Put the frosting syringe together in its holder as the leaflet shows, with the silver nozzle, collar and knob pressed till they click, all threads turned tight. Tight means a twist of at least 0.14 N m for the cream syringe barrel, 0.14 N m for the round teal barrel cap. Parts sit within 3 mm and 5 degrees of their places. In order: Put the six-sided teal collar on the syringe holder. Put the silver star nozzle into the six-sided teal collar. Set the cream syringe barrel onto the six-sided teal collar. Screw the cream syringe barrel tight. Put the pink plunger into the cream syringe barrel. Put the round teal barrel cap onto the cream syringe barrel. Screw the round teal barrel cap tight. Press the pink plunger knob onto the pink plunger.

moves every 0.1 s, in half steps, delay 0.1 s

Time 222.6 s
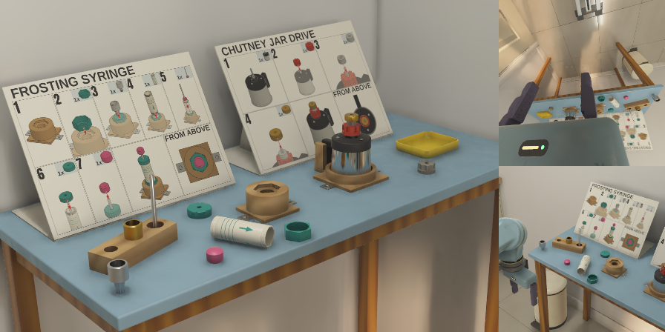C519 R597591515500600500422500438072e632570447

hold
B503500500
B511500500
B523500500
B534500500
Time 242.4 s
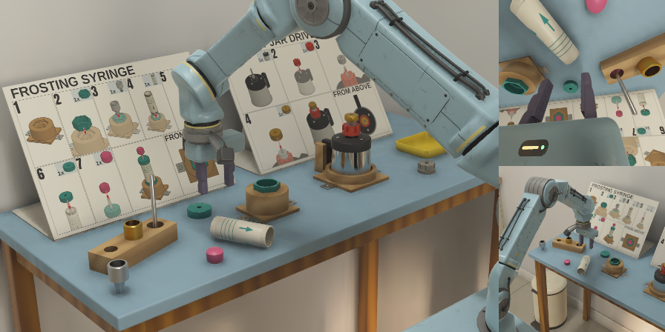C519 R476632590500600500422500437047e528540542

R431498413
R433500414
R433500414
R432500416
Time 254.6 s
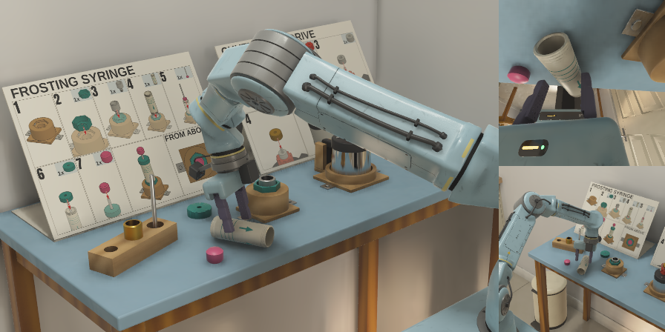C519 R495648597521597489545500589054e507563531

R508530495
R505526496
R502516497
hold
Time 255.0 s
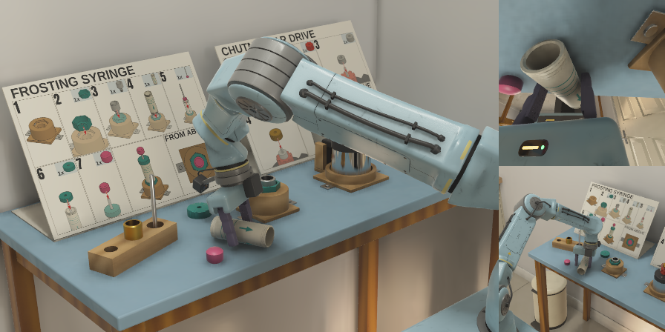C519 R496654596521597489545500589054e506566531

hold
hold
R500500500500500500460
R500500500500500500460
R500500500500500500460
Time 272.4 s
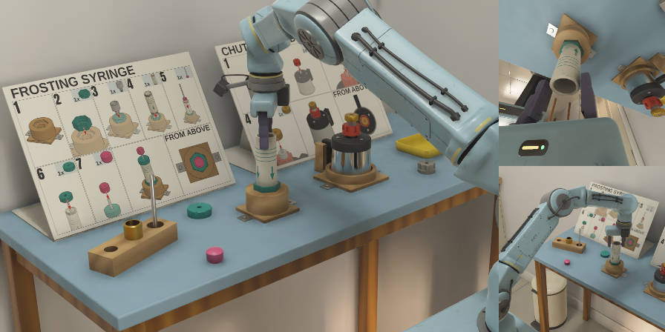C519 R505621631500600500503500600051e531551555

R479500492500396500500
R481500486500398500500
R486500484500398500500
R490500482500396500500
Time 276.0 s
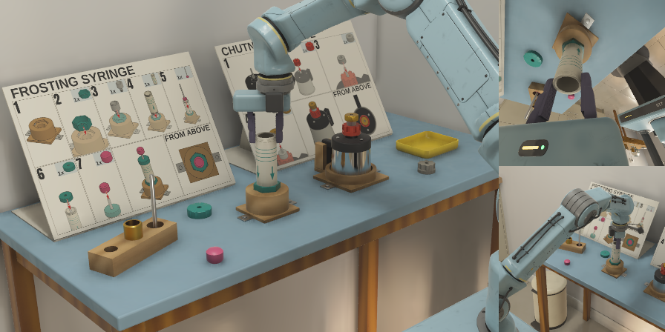C519 R510621625500600500600500492038e562541569

R500502496500528500500
R500504493500548500500
R497506489500566500500
R493506489500582500500
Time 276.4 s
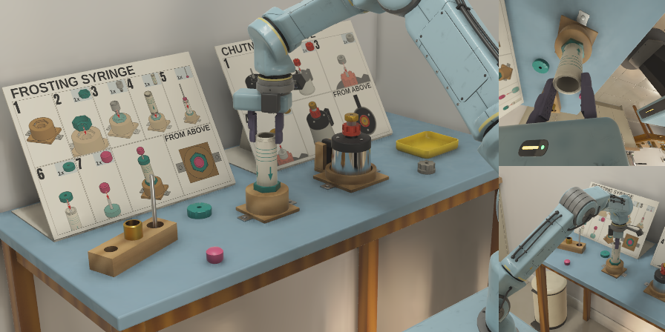C519 R510621623499600500593501465038e561540567

R489508487498594499500
R486508489498600499500
R485508491498606499500
R484508492500606500500
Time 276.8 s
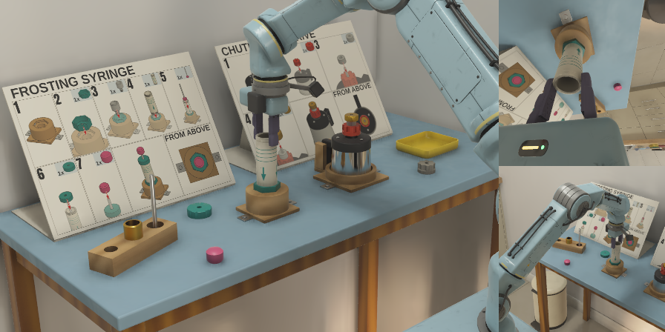C519 R507621621500600500547500412038e557538563

R483508497500606500500
R483508501498606499500
R484508504498604499500
R484510507498608499500
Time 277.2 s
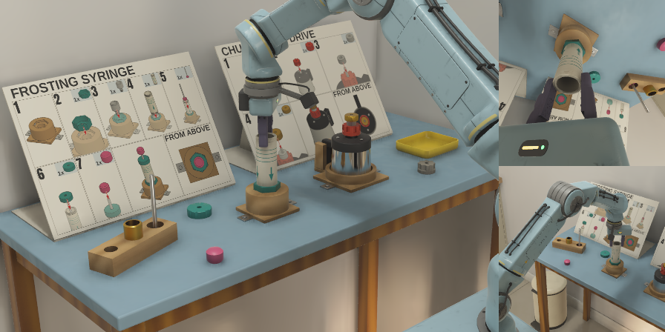C519 R504621621500600500470500405038e549538560

R487510511498606499500
R488510512498606499500
R492510514500608500500
R495510516499606502500
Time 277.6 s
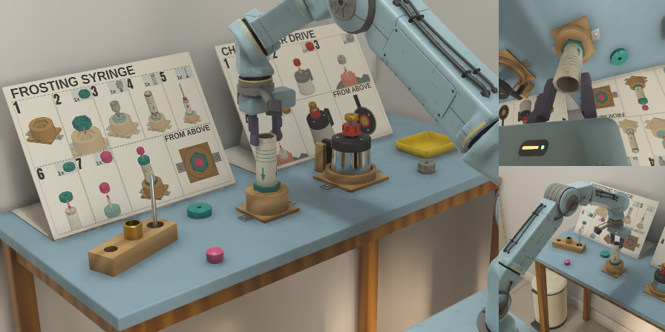C519 R501621623500600500410500455038e542542558

R498510518497606501500
R501510517498608499500
R505510515498608499500
R509510512500604500500
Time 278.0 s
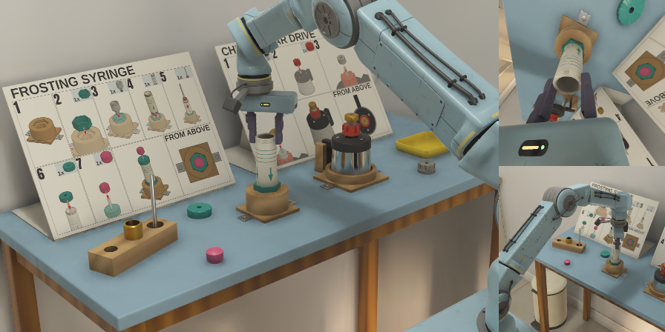C519 R501621627500600500406500534038e537546557

R512510512498604499500
R514512511498606499500
R516512508498606499500
R517512503500606500500e475512487
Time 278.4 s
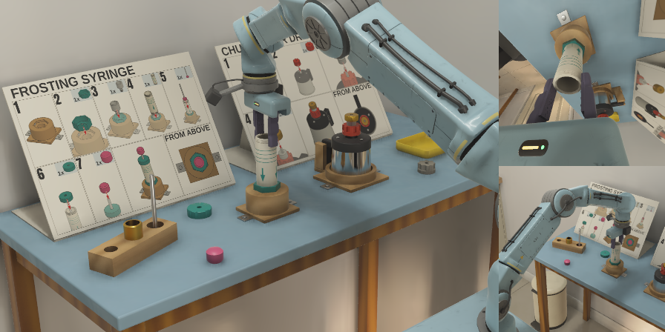C519 R503621630500600500459500591038e533549556

R519512500498606499500e473512483
R518512497498606499500
R518512494498606499500
R515512491499604497500
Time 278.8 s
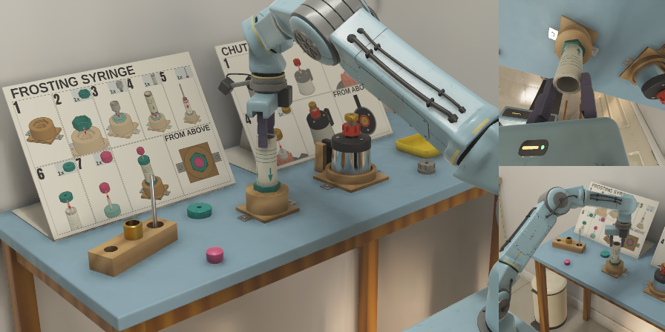C519 R507621630499600500538500593038e529551553

R513512487499604497500
R512514484498606499500
R509514482497602498500
R505514484497592498500
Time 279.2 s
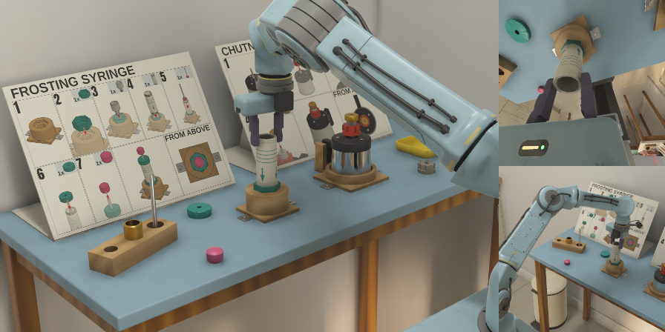C519 R510621627499600501593501538038e523552548

R502514485498576496500
R500514488498560496500
R501514491498542496500
R500512496498526499500
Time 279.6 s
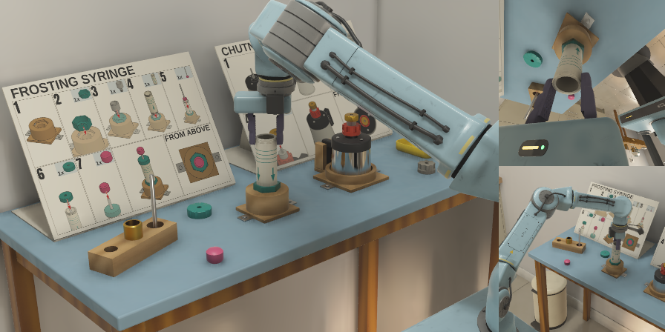C519 R510621625499600501599501489039e518555544

hold
hold
R501506498
R501502498499504497512
hold
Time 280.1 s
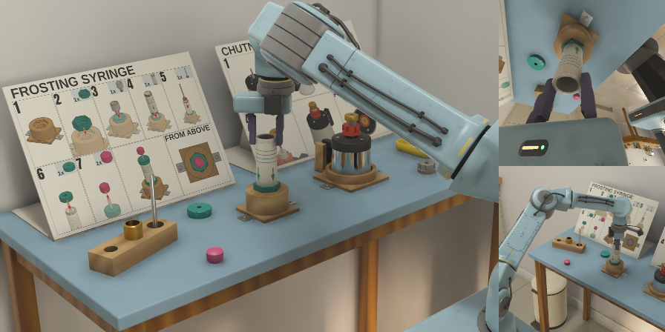C519 R510621624499600501598501482039e517556543

hold
R500500500
hold
hold
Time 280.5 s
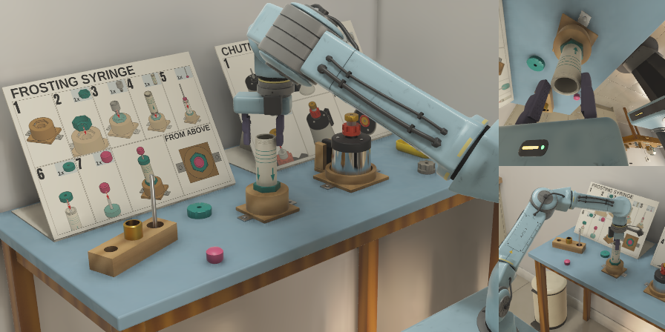C519 R510621624500600500598500481051e517556543

hold
R503474499
R501448498500498500500
R479446485504482500500
R449462469508464498500
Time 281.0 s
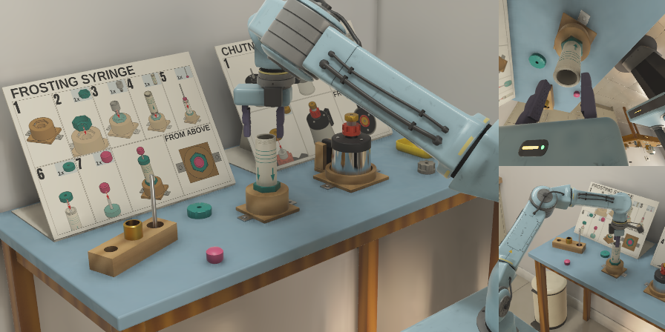C519 R510615624500600501598500481051e518553543

R426480457513450498500
R414492450518440502471
R410502447518440504500
R405504444517440506500
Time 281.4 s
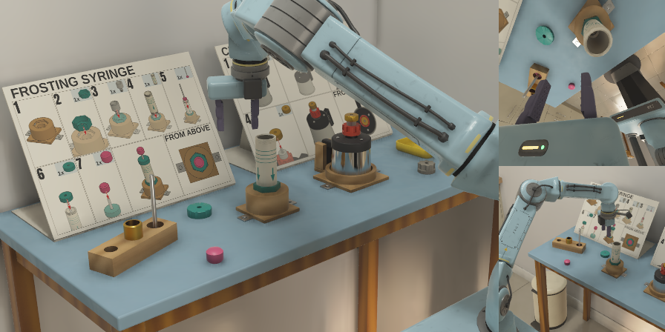C519 R496610615498600510599500517051e515548531

R406506447516440508500
R408504446515442509500
R407506445514440511500
R408506444513440513500
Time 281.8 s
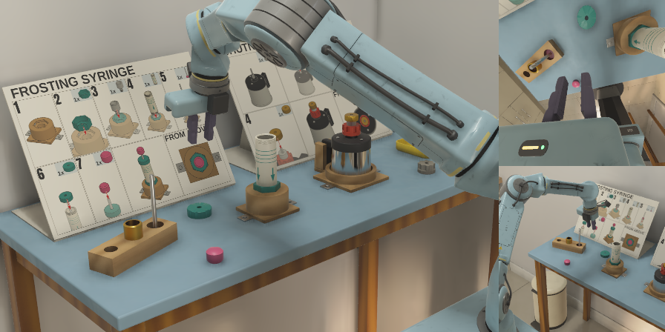C519 R475611603486597519581500559022e512544519

R421504452510450511500
R439502462506462509500
R465502481501480505500
R490500494
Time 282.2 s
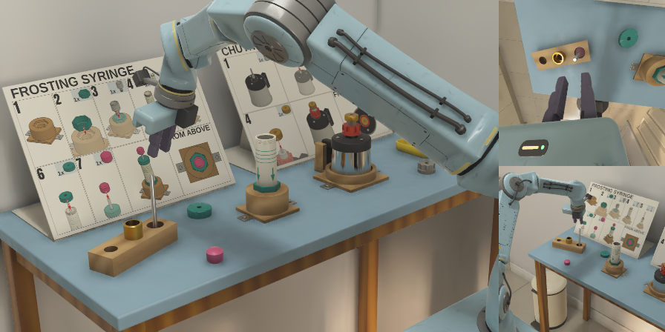C519 R458612593472594519553499585022e513542515

hold
hold
hold
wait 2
R500518504
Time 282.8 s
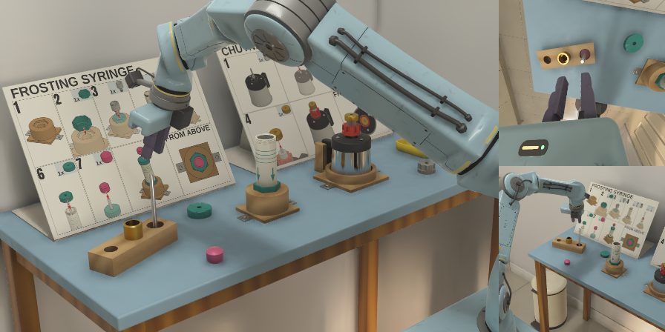C519 R457612592470594517551500586022e513542516

R499534509
R498542511
R496542510
R493538507
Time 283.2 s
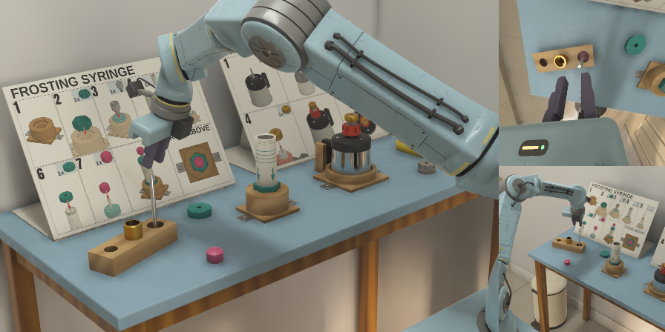C519 R456618594471594517551500586022e511545518

R492532505
R492528505
R491524504
R495514501
